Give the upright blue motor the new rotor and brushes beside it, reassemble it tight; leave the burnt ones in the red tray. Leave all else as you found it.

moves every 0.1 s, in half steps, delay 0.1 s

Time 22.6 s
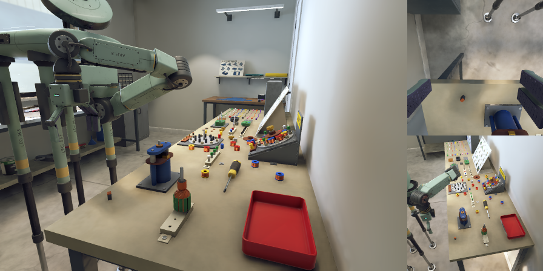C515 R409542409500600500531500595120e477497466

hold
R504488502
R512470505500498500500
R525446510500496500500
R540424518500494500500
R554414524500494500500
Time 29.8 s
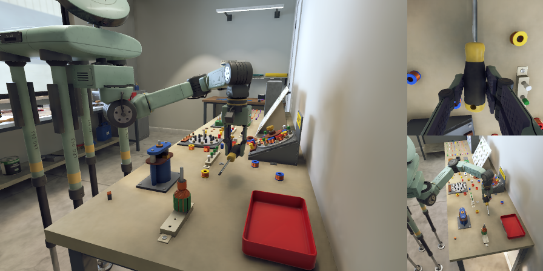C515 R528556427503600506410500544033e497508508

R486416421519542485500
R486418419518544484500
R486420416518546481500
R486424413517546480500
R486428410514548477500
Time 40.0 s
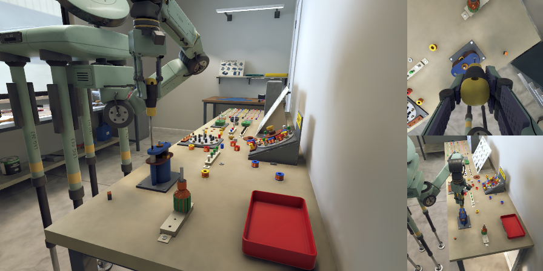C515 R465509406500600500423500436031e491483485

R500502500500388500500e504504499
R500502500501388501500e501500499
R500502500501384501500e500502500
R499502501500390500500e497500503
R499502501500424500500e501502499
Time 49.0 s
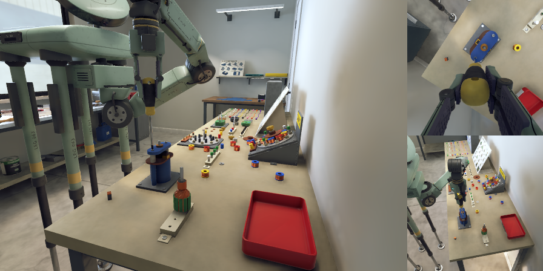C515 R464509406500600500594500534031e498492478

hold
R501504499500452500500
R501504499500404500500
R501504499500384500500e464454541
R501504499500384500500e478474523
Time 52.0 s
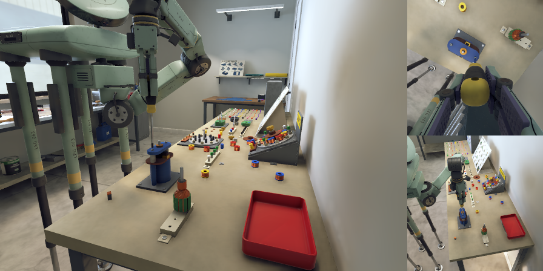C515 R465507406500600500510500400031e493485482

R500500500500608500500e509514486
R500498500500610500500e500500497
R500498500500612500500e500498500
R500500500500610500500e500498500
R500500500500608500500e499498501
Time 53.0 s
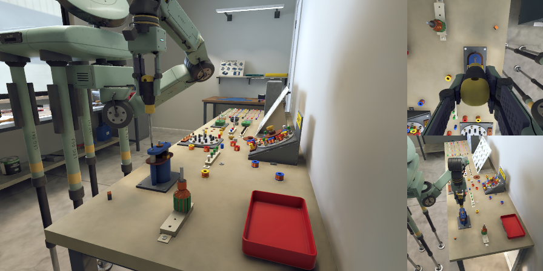C515 R465507406500600500408500540031e497490478

R500500500500612500500e500500500
R499500499500610500500e500500500
R499498499500610500500e500500500
R500498500500612500500e500500500
R500500500500610500500e500500500
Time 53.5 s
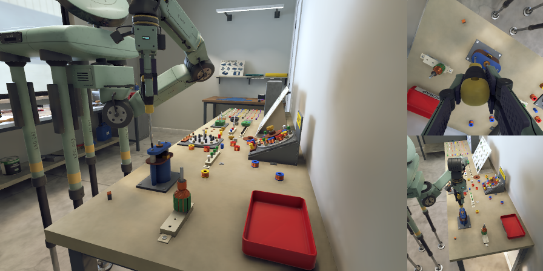C515 R464507406500600500489500599031e497490478

R500500500500612500500e500500500
R499500501500612500500e499498501
R499500501500610500500e500500503
R500500500500604500500e501502501
R500506500500574500500e504508499
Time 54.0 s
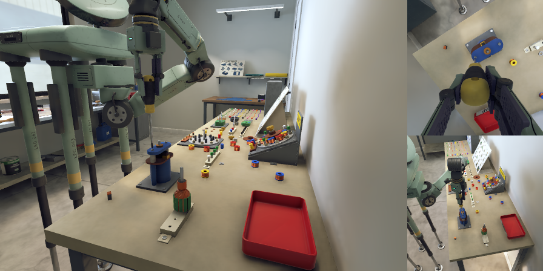C515 R464508406500600500581500559031e497490478

R500512500500542500500
R500510500500518500500e506508497
Re500500503
hold
R500504500500500500500
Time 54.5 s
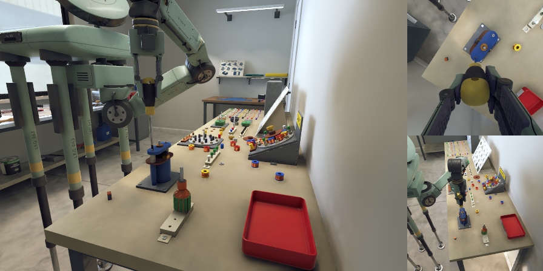C515 R464509406500600500594500534031e498491477

R501504499500492500500
R501504499500452500500
R501504499500408500500e462448545
R501506499500388500500e465454539
R501506499500384500500e481478520
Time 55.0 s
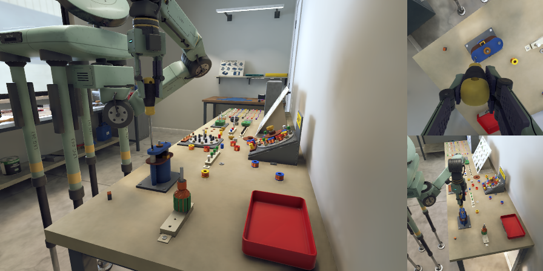C515 R464509406500600500570500571031e494486482

R501506499500384500500e497496506
R503506500500382500500e503506500
R503506500500384500500e503504503
R503504500500386500500e503504503
R501504501499384499500e501502504
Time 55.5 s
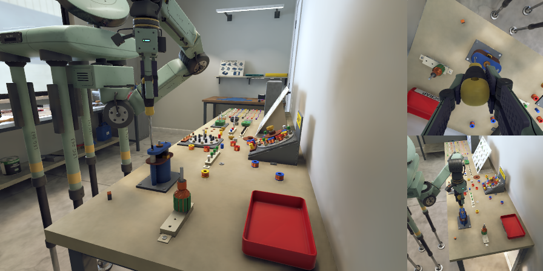C515 R465509406500600500470500595031e492483484

R501504501499384499500e500502503
R501504501500384500500e498500504
R501504501500384500500e500500503
R500504500500384500500e499498501
R500504500500384500500e500500500
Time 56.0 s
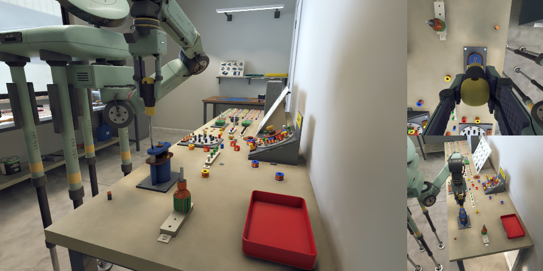C515 R465509406500600500402500519031e491483485

R500504500500382500500e499500501
R500504500500384500500e501502501
R500504500500384500500e503502500
R500504500500384500500e500500500
R500504500500382500500e499500501
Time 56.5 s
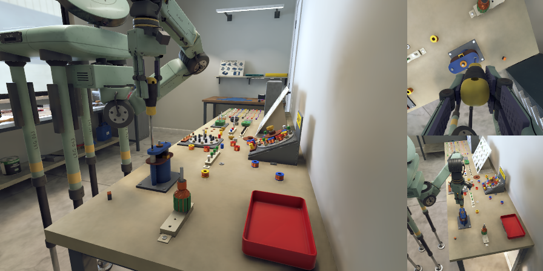C515 R465509406500600500437500422031e491483485

R499504499500384500500e499500501
R499504499500386500500e500500500
R499504499500390500500e501502499
R500504500500420500500e500498503
R501504499500458500500
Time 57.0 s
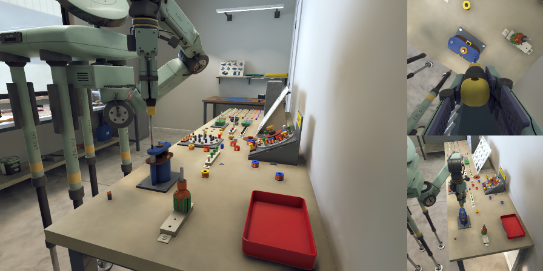C515 R464509406500600500534500406031e491482485

R501496499500494500500
R500490500500528500500
R501490501500566500500
R501496501500596500500
R501500499500608500500e528540469
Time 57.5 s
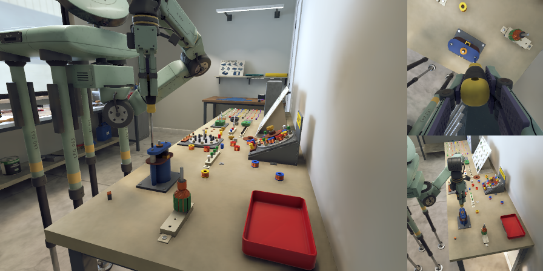C515 R464507406500600500510500400031e493485483

R501502499500608500500e509514486
R500498500500608500500e501502499
R500498500500610500500e499498501
R500500500500608500500e499498501
R500500500500610500500e500500503
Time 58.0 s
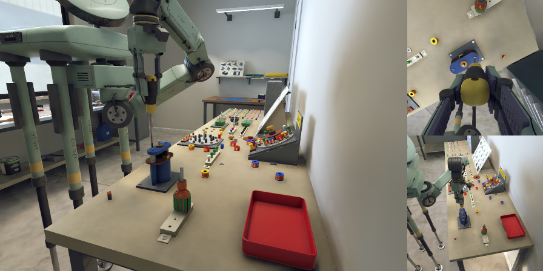C515 R465507406500600500419500441031e497490478

R500500500500612500500e500500500
R501500499500610500500e500500500
R501500499500610500500e500500500
R500500500500612500500e500500500
R500500500500612500500e500500500
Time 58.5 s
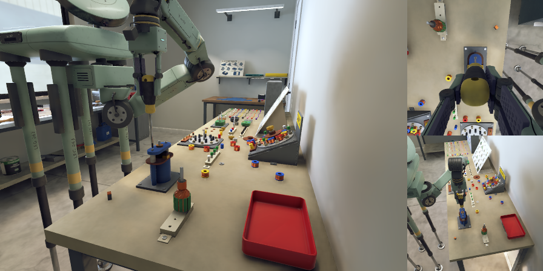C515 R465507406500600500409500541031e497490478

R499500499500610500500e500498500
R499500499500612500500e500498500
R500498500500608500500e500500500
R500498500500610500500e500500500
R499500499500612500500e500500500
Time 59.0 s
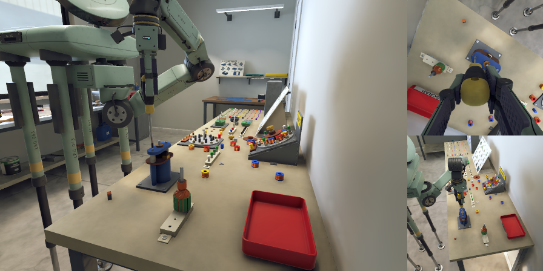C515 R465507406500600500489500599031e497490478

R497500500500612500500e500500500
R499500501500612500500e500500500
R500500500500612500500e499500501
R500500500500604500500e500500500
R500506500500576500500e504506499
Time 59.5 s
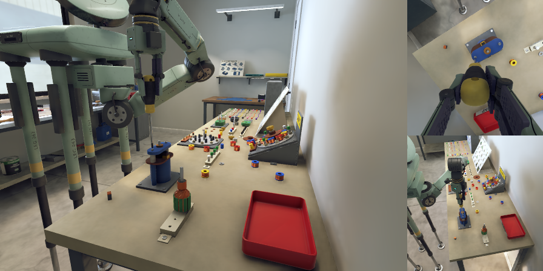C515 R465508406500600500580500560031e497490478

R499512501500544500500
R500510500500518500500
hold
hold
R501506499500452500500e480470529
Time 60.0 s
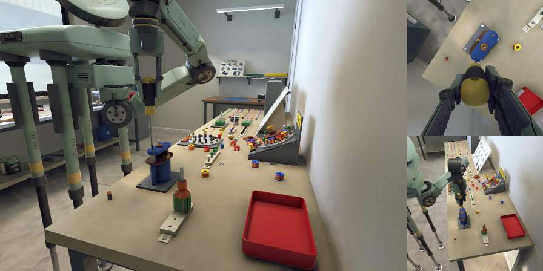C515 R464509406500600500594500533031e498492477

R501506499500404500500
R501506499499384499500e462454542
R501506499500384500500e479478522
R504506499500382500500e495496507
R503506500500382500500e504504502
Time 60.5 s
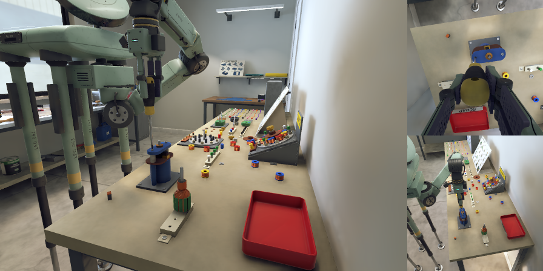C515 R465509406500600500535500594031e491483484

R503506500500382500500e503504503
R503506500500384500500e501504501
R501506501500384500500e500502503
R501506501500382500500e500502503
R501506501500384500500e498500504
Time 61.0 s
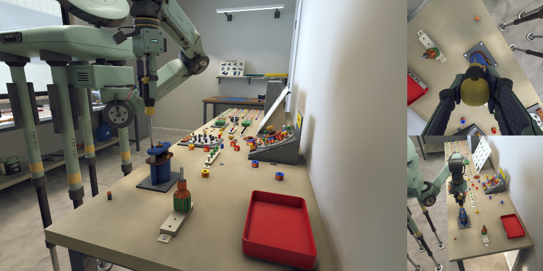C515 R465509406500600500433500575031e492483484

R501506501500382500500e501502501
R500506500500382500500e500500503
R500506500500382500500e501500501
R500506500500382500500e500500503
R500506500500384500500e500502503
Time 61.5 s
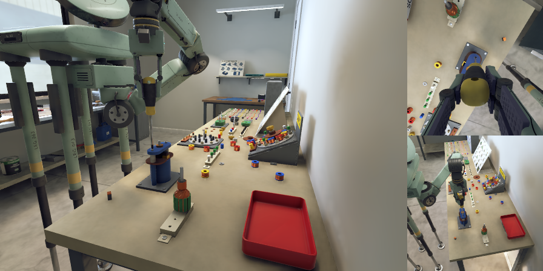C515 R465509406500600500403500476031e491483485

R500506500500384500500e498500504
R500506500500386500500e501502501
R500506500500384500500e503504500
R499506499500382500500e501502499
R499506499500384500500e500500500
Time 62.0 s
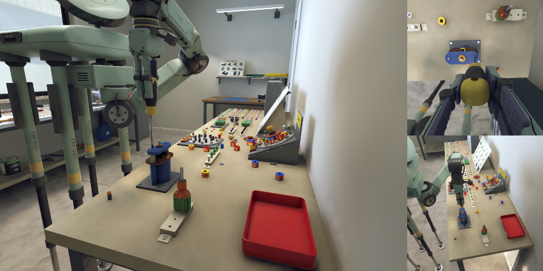C515 R464509406500600500475500403031e491483485

R499506499500388500500e500500500
R501506499500420500500e498498504
R501504499500458500500
R501498499500496500500
R503490500500528500500
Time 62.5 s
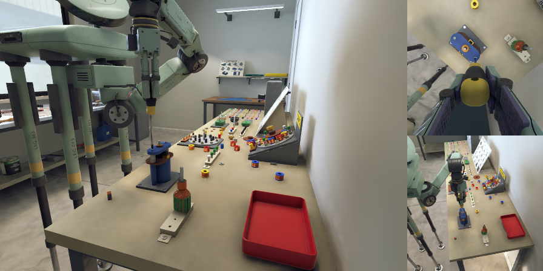C515 R464509406500600500543500410031e490481486

R503490500500566500500
R501496501500594500500
R500500500500606500500e528538469
R500502500500608500500e509514489
R500500500500610500500e500500500
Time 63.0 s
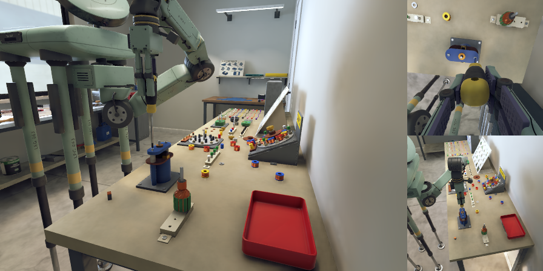C515 R465507406500600500468500405031e497490479

R500498500500608500500e499498501
R501498499500610500500e500498500
R501500499500612500500e500500500
R500500500500612500500e500500500
R500500500500608500500e500500500
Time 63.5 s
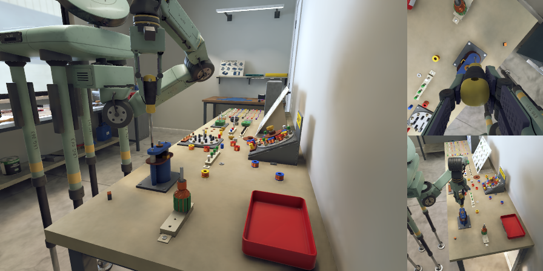C515 R465507406500600500402500480031e497490478

R500500500500608500500e500500500
R501500499500612500500e500500500
R501500499500610500500e500500500
R499500499500612500500e500498500
R499500499500610500500e500500500
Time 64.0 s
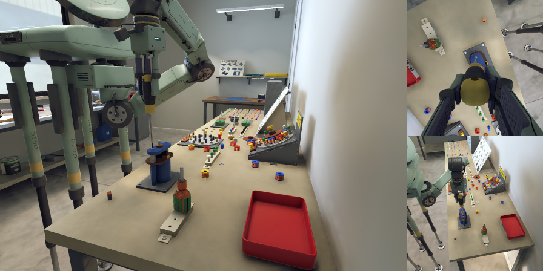C515 R465507406500600500434500575031e497490478

R499498499500608500500e500500500
R500498500500610500500e500500500
R499500501500612500500e500500500
R497500500500610500500e500500500
R499500499500612500500e500500500
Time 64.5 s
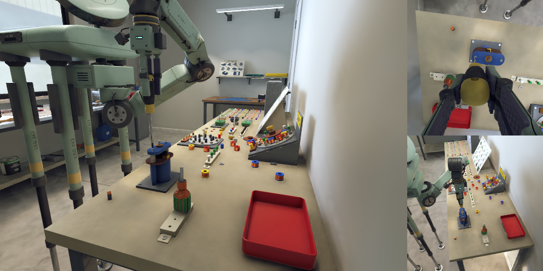C515 R465507406500600500531500595031e497490478

R500500500500610500500e500500500
R500500500500606500500e500502500
R499506501500578500500e504506499
R499512501500544500500
R500510500500518500500e504508499
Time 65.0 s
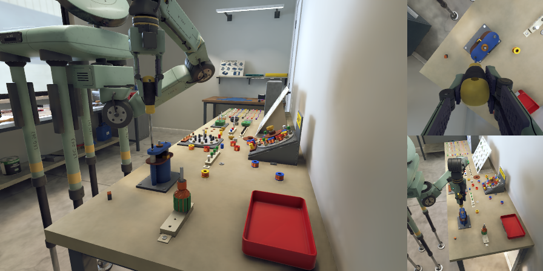C515 R464508406500600500592500538031e497491478

hold
hold
hold
R501506499500452500500
R503506497500404500500e461446546
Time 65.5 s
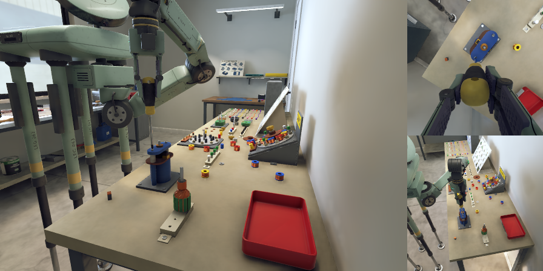C515 R464509406500600500593500537031e498491477

R501506499499384499500e464454541
R501506499499384499500e487484515
R504506499500384500500e497496506
R504506499500384500500e500502503
R503506500500384500500e501502504
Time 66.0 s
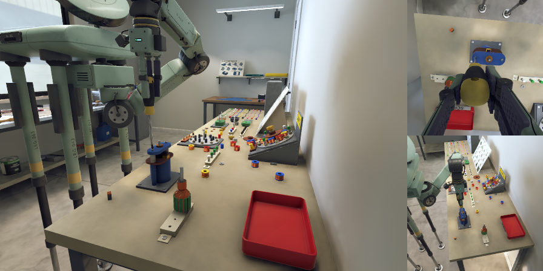C515 R465509406500600500513500599031e492483484

R503506500500382500500e501502504
R501506501500384500500e500502506
R501506501500384500500e500504503
R501506501500384500500e500500503
R501506501500384500500e503502503
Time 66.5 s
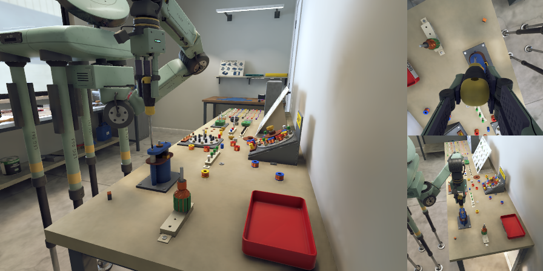C515 R465509406500600500419500558031e491483485

R501506501500384500500e500500503
R500506500500384500500e500502503
R500506500500380500500e497498503
R500506500500382500500e500500503
R500506500500382500500e500500503
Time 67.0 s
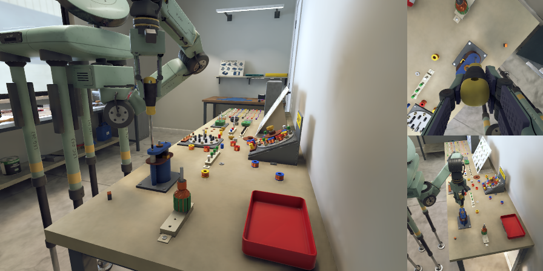C515 R465509406500600500411500455031e491483485

R500506500500384500500e503504500
R499506499500384500500e503504500
R499506499500384500500e500502500
R499506499500382500500e499500501
R499506499500390500500e501502501
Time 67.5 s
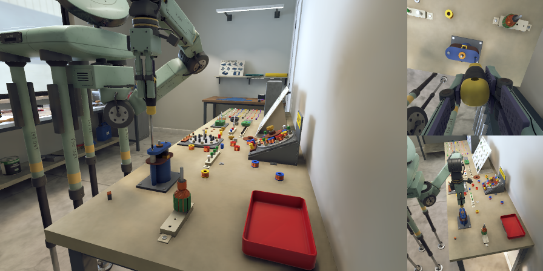C515 R464509406500600500496500400031e491482485

R501506499500418500500e500500503
R501504499499456501500
R501498499499494501500
R501492499500528500500
R501490499500566500500
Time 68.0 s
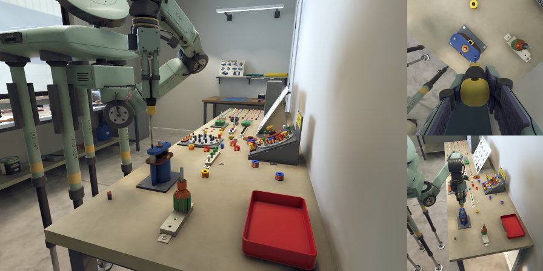C515 R464508406500600500539500408031e490482485

R501494501500594500500
R501500501500606500500e528536472
R501502501500610500500e509512489
R501500501500612500500e500500500
R500500500500610500500e499498501
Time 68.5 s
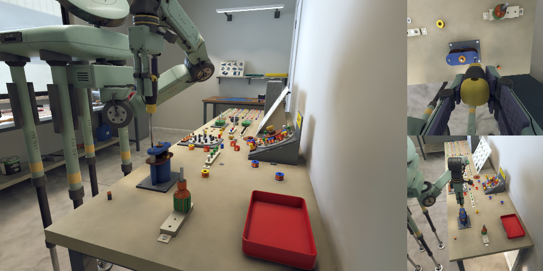C515 R465507406500600500450500414031e497490478

R501500499500610500500e500500500
R501500499500608500500e500500500
R501498499500612500500e500500500
R500498500500608500500e500498500
R500500500500610500500e500500500
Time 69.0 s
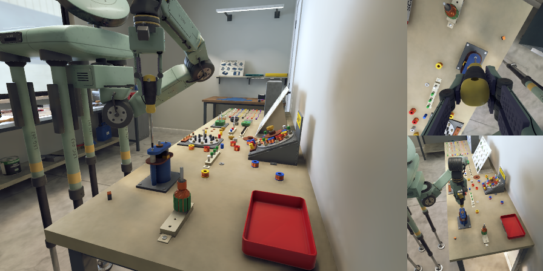C515 R465507406500600500400500500031e497490478

R499500499500612500500e500500500
R500500497500610500500e500500500
R499500499500612500500e500498500
R499500499500610500500e500500500
R500500500500608500500e500500500
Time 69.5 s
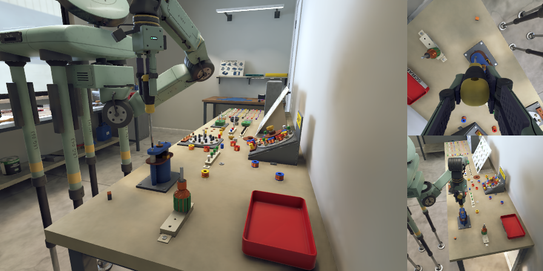C515 R465507406500600500451500587031e497490478

R500498500500610500500e500500500
R499498499500610500500e500500500
R497500500500610500500e500500500
R499500501500610500500e500500500
R499500501500612500500e500500500
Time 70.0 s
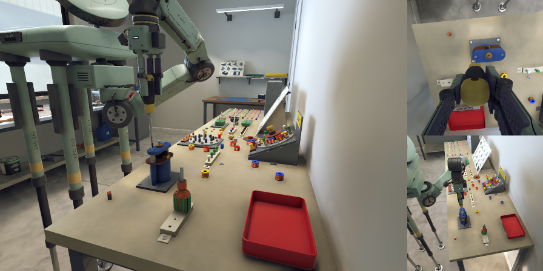C515 R465507405500600500550500587031e497490478

R500500500500604500500e500500500
R500508500500576500500e503506497
R500514500500544500500e506512497
R500510500500520500500e506510497
hold
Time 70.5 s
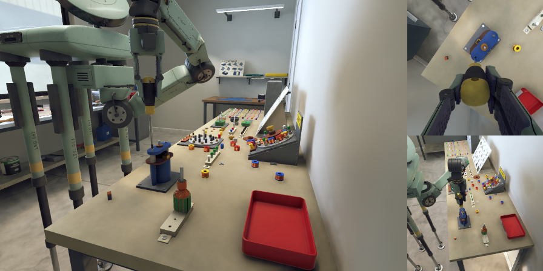C515 R464509406500600500594500534031e497491478

hold
hold
R501506499500454500500
R503506497500408500500e464450543
R501506499500390500500e464454541
